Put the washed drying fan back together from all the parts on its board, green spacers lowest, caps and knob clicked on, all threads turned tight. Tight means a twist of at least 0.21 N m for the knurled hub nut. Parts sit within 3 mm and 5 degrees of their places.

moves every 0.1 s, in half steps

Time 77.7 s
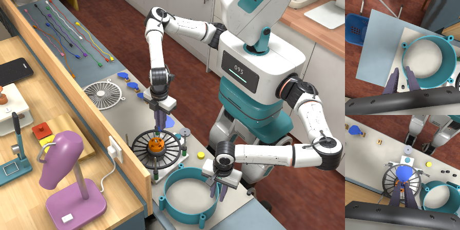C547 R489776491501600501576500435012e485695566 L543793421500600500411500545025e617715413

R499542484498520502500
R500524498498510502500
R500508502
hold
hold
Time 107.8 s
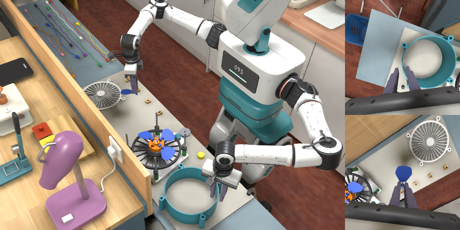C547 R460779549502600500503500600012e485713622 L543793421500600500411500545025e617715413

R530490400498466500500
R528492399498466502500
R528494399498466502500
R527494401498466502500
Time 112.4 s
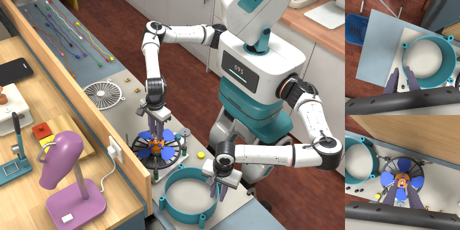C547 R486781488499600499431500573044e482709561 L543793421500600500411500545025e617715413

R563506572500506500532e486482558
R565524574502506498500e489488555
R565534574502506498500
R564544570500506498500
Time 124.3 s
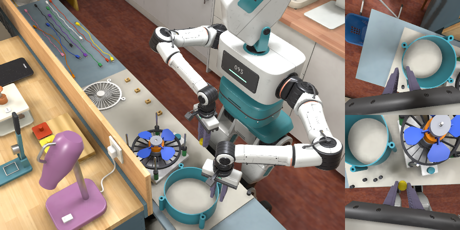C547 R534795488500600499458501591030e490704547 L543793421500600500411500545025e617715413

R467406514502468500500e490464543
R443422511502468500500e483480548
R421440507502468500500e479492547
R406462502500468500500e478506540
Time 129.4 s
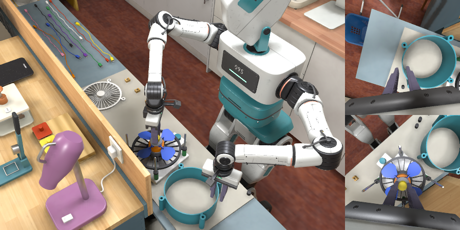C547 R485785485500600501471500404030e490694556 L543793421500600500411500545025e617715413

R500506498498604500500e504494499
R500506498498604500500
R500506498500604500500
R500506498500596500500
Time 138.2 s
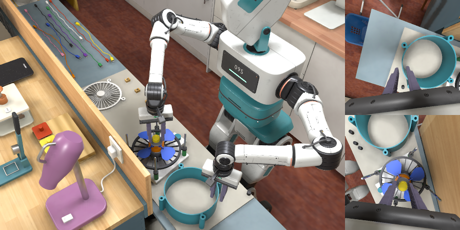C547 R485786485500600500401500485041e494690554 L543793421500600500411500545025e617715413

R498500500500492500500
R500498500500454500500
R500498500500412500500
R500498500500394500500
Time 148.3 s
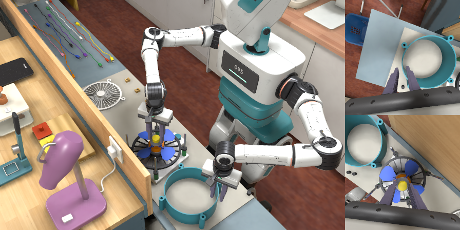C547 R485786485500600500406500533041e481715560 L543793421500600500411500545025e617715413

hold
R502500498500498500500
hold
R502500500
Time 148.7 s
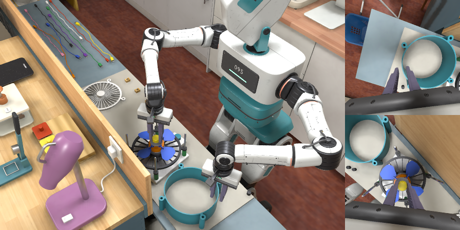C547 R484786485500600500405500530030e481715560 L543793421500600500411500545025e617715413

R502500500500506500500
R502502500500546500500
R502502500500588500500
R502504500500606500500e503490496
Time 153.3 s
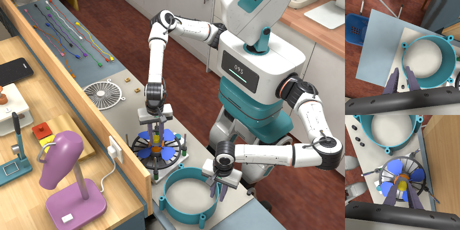C547 R485787485500600500403500477030e492692555 L543793421500600500411500545025e617715413

hold
hold
R498500500
R498498500500492500500
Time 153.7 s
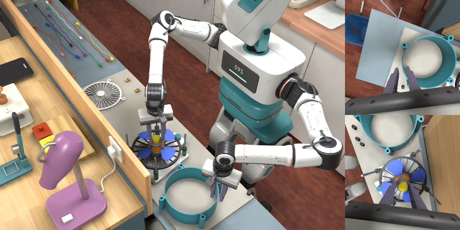C547 R485787485500600500403500477042e492692555 L543793421500600500411500545025e617715413

R500498500500454500500
R500498500500414500500
R500498500500396500500
R500498500500394500500
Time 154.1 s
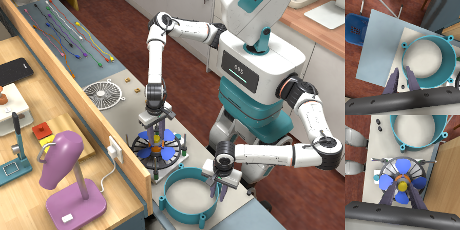C547 R485787485500600500429500429042e489696556 L543793421500600500411500545025e617715413

R500500500500394500500
R500500500500392500500
R500500500500392500500
R500500500500392500500
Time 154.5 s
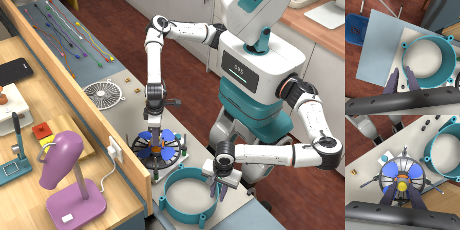C547 R485787485500600500494500400042e486700558 L543793421500600500411500545025e617715413

R500500502500392500500e493512505
R500500500500394500500
R502500500500394500500
R500502500500392500500
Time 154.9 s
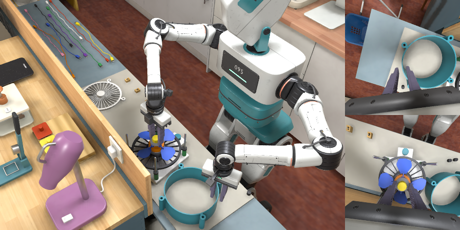C547 R485787485500600500576500435042e485704559 L543793421500600500411500545025e617715413

R498500502500392500500
R498500500500392500500
R500500500500392500500
R500502500500392500500e498506502
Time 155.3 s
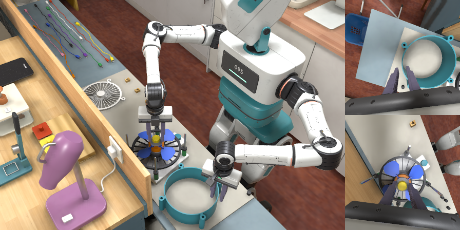C547 R485787485500600500599500512042e483708559 L543793421500600500411500545025e617715413

R500500500500392500500
R500500500500394500500
R500500500500394500500
R500500500500392500500
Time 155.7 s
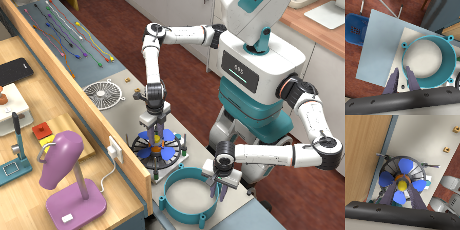C547 R485787485500600500558500581042e482710560 L543793421500600500411500545025e617715413

R500500500500392500500
R500502500502392500500
R500500498500392500500
R500500498500392500500e500502502
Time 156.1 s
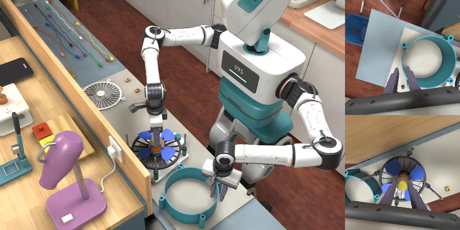C547 R485787485500600500479500598042e481714560 L543793421500600500411500545025e617715413

R500500500500394500500
R500500500500394500500
R500500500502392500500
R500500500500400502460
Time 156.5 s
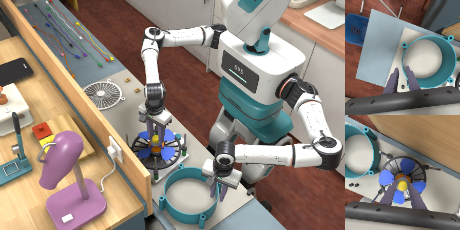C547 R485787485500600500414500551042e481715560 L543793421500600500411500545025e617715413

R500500500500438502460
R500500500500478500460
hold
R502500498500500500470
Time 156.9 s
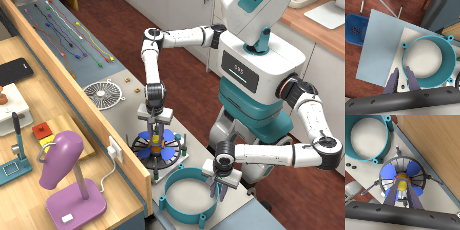C547 R484787485500600500403500526029e481716560 L543793421500600500411500545025e617715413

hold
R502500500500508500500
R500502500500546500500
R500504500500588500500
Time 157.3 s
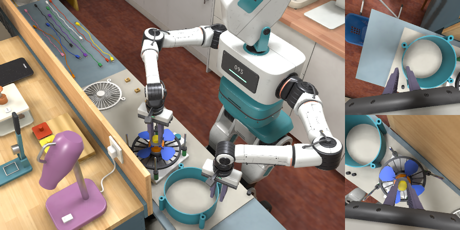C547 R484787485500600500408500540029e481716560 L543793421500600500411500545025e617715413

R500504500500606500500e503490496
R502506500500610500500
R502506500498610500500
R502506500498602500500
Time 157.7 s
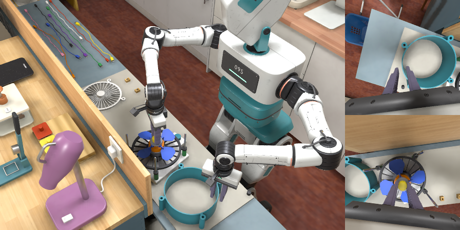C547 R484787485500600500476499597029e481714560 L543793421500600500411500545025e617715413

R502506500498562500500
R502506500498522500500
hold
hold
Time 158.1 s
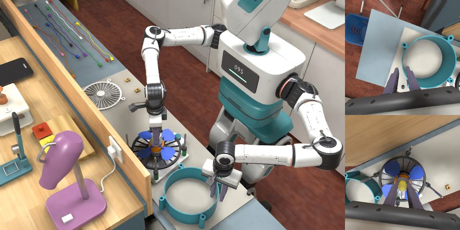C547 R484787485500600500494499600029e481713560 L543793421500600500411500545025e617715413

R502506500498546500500e502490500
R502506500498592500500
R502506500498608500500
R502506500498610500500
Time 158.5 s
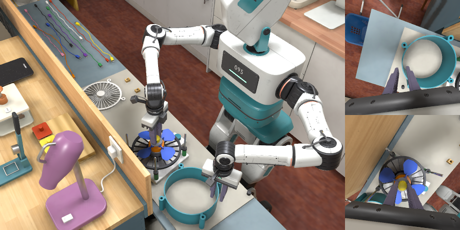C547 R484787485500600501556499583029e482711559 L543793421500600500411500545025e617715413

R502506500498610500500
R502506500498602500500
R502506500498564500500
R502506500498524502500
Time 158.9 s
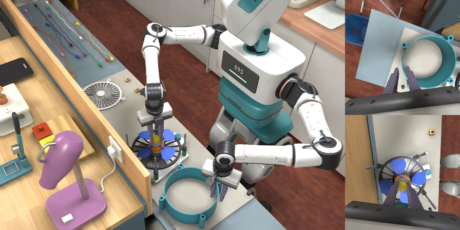C547 R484787485500600500592500539029e482709559 L543793421500600500411500545025e617715413

hold
hold
R502506500500548502500e504486499
R502506500500586500500
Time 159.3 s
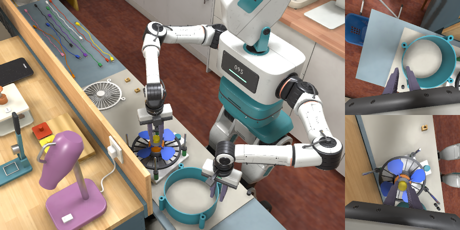C547 R484787485500600500599500515029e483708559 L543793421500600500411500545025e617715413

R502506500500562502500
hold
R502506500500506502500
hold
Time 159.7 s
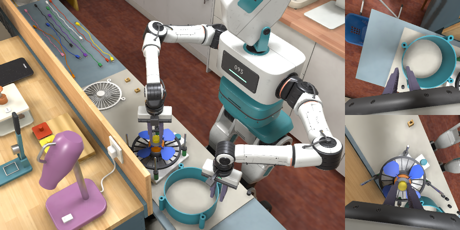C547 R485787485500600500600500498029e483707559 L543793421500600500411500545025e617715413

R502506500500504502513 L500502500
L500514500
L500530500
L500538500
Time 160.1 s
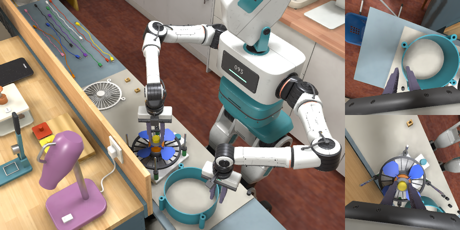C547 R485787485500600500600500497042e483707559 L543798421500600500411500545025e616716412

R500504500500500502500 L500538498
L500532500
L500526500
L500516500
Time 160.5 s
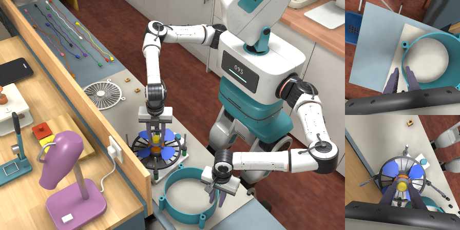C547 R485788485500600500600500497042e483707559 L543804421500600500411500545025e615719412

hold
L500500500
L500498500500502500474
hold
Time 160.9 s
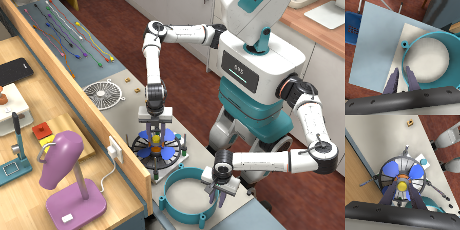C547 R485787485499600500600501497042e483707559 L543804421500600500411500546025e615719412

L500500500
hold
hold
hold
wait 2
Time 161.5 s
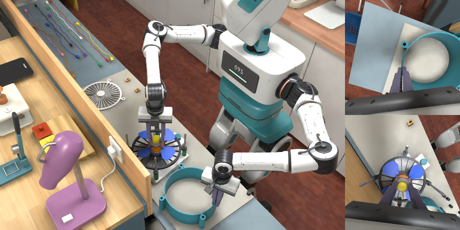C547 R485787485500600500600501497042e483707559 L543804421500600500411500546004e615719412

hold
L500500500500500500500
R500498500 L500498500
R500484500 L500482500e500486502
R498466502500500500515 L500460500
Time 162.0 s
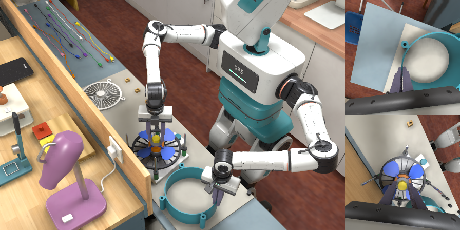C547 R485786485499600500600501497042e483706559 L543803421501600500411501546004e615718412

R486456518500496500500 L496430501
R472456539500490500500 L498408502
R456470561500488500500 L498396502
R444488579500488498500 L497394504
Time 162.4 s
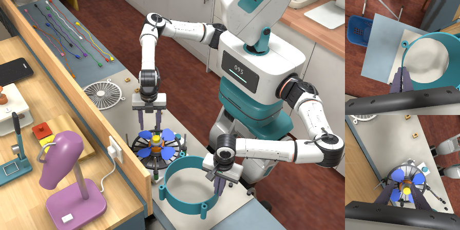C547 R477777495499600500600501504057e482703568 L543782421501600500411501546004e617712413

R437502583500486498500 L488398510502504502500e496462509
R436510585500486500500 L477404522502508502500e481458513
R436516585500486500500 L463420542500510502500e462460517
R437518583502486500500 L450438559500512502500e447466520
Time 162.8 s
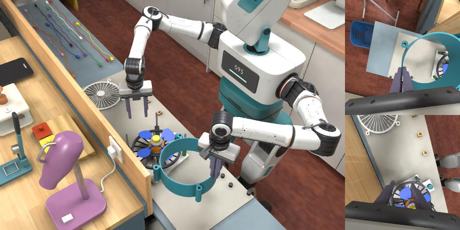C547 R463780514500600499599500515057e478706586 L537763428502600499414502552004e611703416

R437522583502486500500 L437454571502514502500e436470524
R439522584500488500500 L434466575501514504500e433474528
R439524582500488500500 L434474577501512504500e433480532
R437524581502486502500 L432480576501512504500e430484537
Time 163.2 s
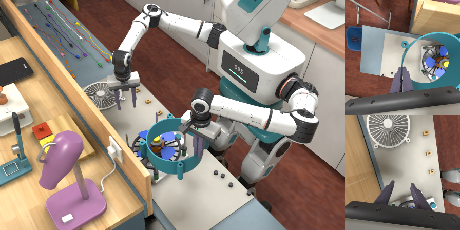C547 R451784530500600499597500524057e478711601 L524757442502600499419502559004e595697423

R439526582502486500500 L432490578504512503500e429490541
R439528582502486500500 L432496578504514503500e430494543
R439528582500486500500 L434502575501514504500e434500544
R439528580500486502500 L442510568501512504500e443504542
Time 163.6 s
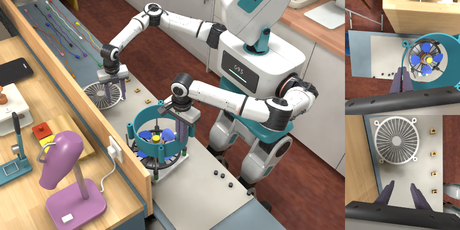C547 R435791551501600500593500536057e479715610 L508757461502600499427502568004e578695434

R439530580502486502500 L458516549504508503500e462508529
R440530580502486500500 L474518528504504503500
R440530580500486500500 L490510510
R440530580500486502500
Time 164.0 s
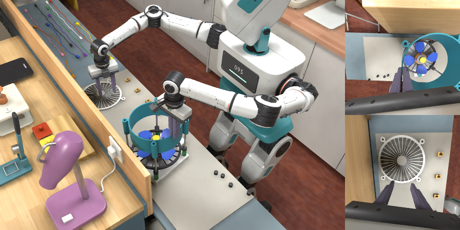C547 R421798569501600500589500545057e480720614 L503760467501600499429501570004e572697439

R442530578500488502500 L500496500
R445528571502488502500 L500498500503500505500
R459522553502490500500
R475514534502494500500
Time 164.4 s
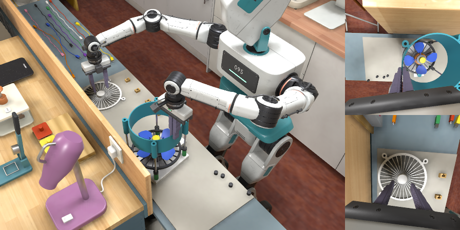C547 R411804583501600500585499552057e479724613 L503760467500600500429500570004e572697438

R487506516
hold
R500500500500500502500
hold
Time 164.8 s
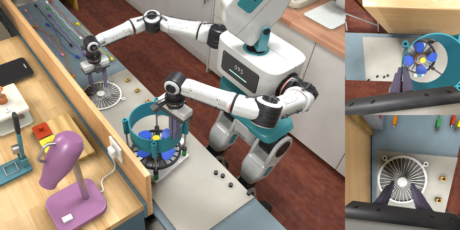C547 R410804584500600500585500553057e479725612 L503760467500600500429500570004e572697438

hold
R500498498
hold
L500500502
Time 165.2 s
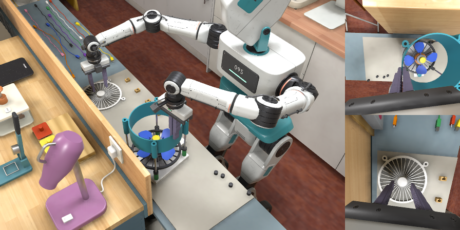C547 R410804584500600500585500553057e479725612 L503760467500600500429500570004e572697438

L502506502504498503500
L502514502503496505500
L502518502
L502526502502498502500
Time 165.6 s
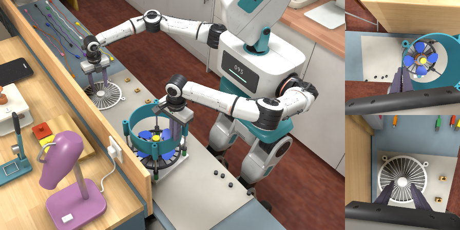C547 R410804584500600500585500553057e479725612 L503764467499600500427499568004e573698437

L500542500
L498556500
L500564502
L500560502
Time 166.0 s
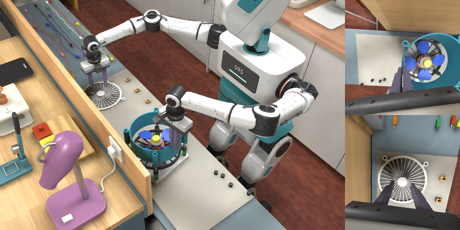C547 R410804584500600500585500553057e479725612 L503777467499600500427500568004e572704435

L500546502
L500532500
L500522502
L500514500500500500518
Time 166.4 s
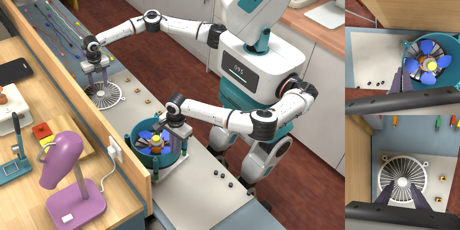C547 R410804584500600500585500553057e479725612 L503784467499600500427500568004e571708434

hold
hold
hold
L500502500
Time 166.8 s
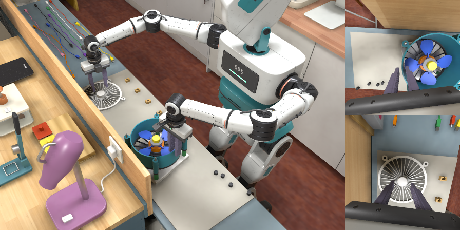C547 R410804584500600500585500553057e479725612 L503785467499600500427500568022e571708434

hold
hold
hold
R500514500
R500530500
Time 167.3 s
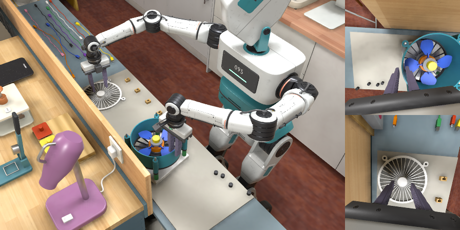C547 R410805584500600500585500553057e479725612 L503785467499600500427500568022e571708434

R498538500
R498538500
R500532500500498500500e496508491
R500526502
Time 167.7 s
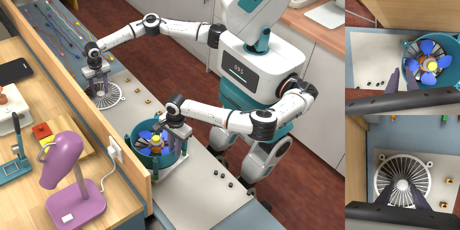C547 R410813584500600500585500553057e478728610 L503785467499600500427500568022e571708434

R500516502500500500500
hold
hold
R500498500500500500460
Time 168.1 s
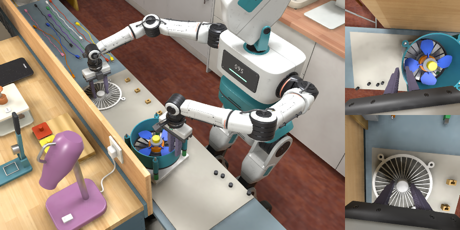C547 R410815584500600500585500553057e478729610 L503785467499600500427500568022e571708434

R500500500500500500460
R500500500500500500460
R500500500500500500460
R500500500500500500490
R500500500500500500490
R500496500500500500490 L500496500
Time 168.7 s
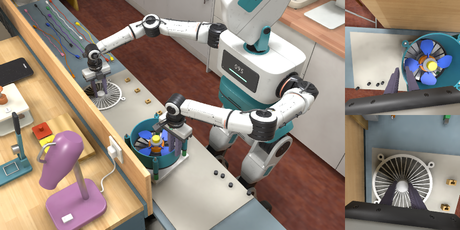C547 R410815584500600500585500553041e478729610 L503785467499600500427500568022e571708434

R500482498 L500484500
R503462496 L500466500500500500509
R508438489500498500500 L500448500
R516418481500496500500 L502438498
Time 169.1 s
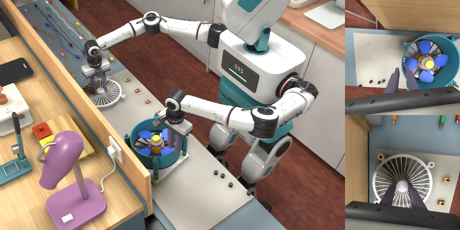C547 R411807583500600500584500554041e479725612 L503778467499600500427500568023e571705435

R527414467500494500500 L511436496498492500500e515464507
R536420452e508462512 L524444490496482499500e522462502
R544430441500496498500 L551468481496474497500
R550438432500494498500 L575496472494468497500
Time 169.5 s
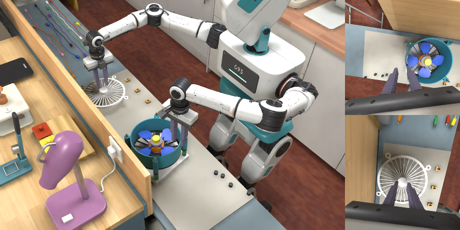C547 R418790573500600500582500557031e481717615 L509766465500600498419501559031e577698434

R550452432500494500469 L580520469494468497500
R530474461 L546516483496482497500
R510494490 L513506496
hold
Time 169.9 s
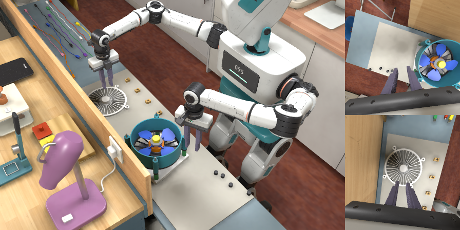C547 R425783564499600500581500559013e481715615 L520769461502600495411504546031e585697428

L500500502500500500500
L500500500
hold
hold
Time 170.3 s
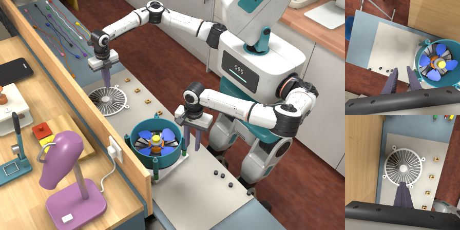C547 R425783564500600500581500559000e481715615 L520769461502600495411504546031e585697428

R495510507500504500540 L511492496498494500500
R487524514500508500540 L526486491498486500500
R481542525500512500540 L551500481496478499500
R475556532500518500540 L575522472494472499500
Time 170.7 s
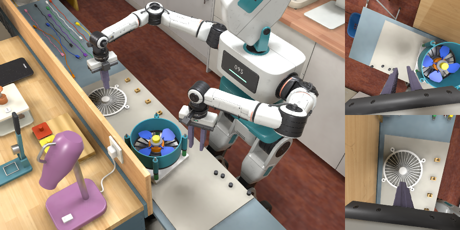C547 R423788567500600500584500554008e481717615 L526768459502600493407505537031e590696426

R473566531500520500540 L586536468492466498500
R477566526500518500527 L588546468492464498500
R485552515500514500500 L586552468492464498500e564510476
R493534507500510502500 L584554468492464500500
